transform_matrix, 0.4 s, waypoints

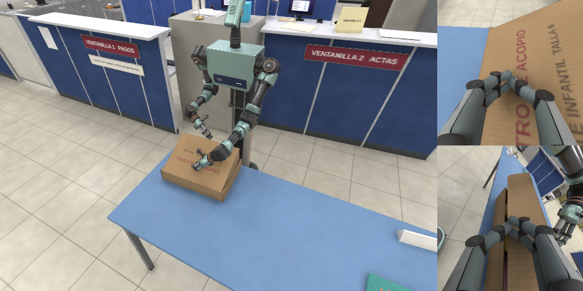R 341 -39 161, 33 85 -41, 74 4 67, 0, tips 0 -5 145, 12 4 146, -12 3 146. L 595 0 139, 7 -71 -70, -100 -4 -5, 0, tips 0 4 145, 12 -5 146, -12 -5 146. Base. Camera 1334 559 1122, -65 -35 -67, -46 89 -2
right matrix: -0.586 0.742 0.326 0.341 0.520 0.036 0.853 -0.039 0.621 0.670 -0.407 0.161; gripper: 0.000; thumb: 0.000 -0.005 0.145; index: 0.012 0.004 0.146; middle: -0.012 0.003 0.146
left matrix: -0.006 -0.998 0.066 0.595 -0.704 -0.043 -0.709 0.000 0.710 -0.050 -0.702 0.139; gripper: 0.000; thumb: 0.000 0.004 0.145; index: 0.012 -0.005 0.146; middle: -0.012 -0.005 0.146
base: 0.000 0.000 0.000

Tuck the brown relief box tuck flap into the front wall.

right matrix: -0.657 0.652 0.379 0.347 0.519 0.026 0.854 -0.039 0.547 0.758 -0.356 0.152; thumb: 0.000 -0.004 0.145; index: 0.012 0.004 0.145; middle: -0.012 0.001 0.145
left matrix: -0.005 -0.998 0.065 0.595 -0.704 -0.043 -0.709 0.000 0.710 -0.050 -0.703 0.139; thumb: 0.000 0.003 0.144; index: 0.012 -0.004 0.145; middle: -0.012 -0.004 0.145
